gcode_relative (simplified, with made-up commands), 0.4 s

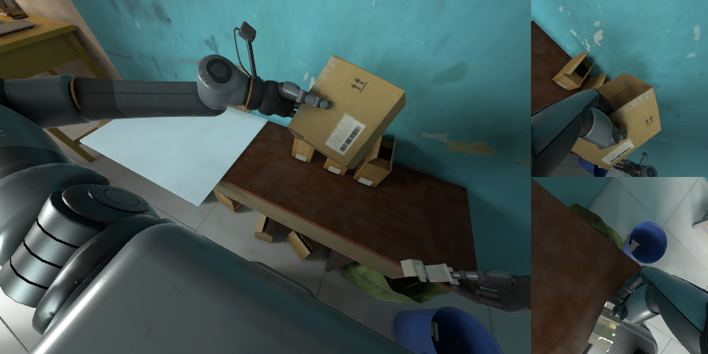R 384 -406 597, 0 78 -63, -9 -63 -78, 0, tips 16 42 123, 24 53 124, 6 53 124, -13 49 121. L 471 70 917, 0 -100 3, -80 1 61, 0, tips 17 -41 123, 24 -54 124, 6 -53 124, -13 -50 121. Camera 114 32 1138, 51 25 -82, 44 -90 0

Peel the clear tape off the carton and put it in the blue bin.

T1 G91 G1 X-24.6 Y-73.8 Z-13.5 A-15.7 B-1.1 C3.7 S0.0
T2 G91 G1 X13.4 Y-2.6 Z-21.9 A0.5 B16.2 C0.6 S0.0
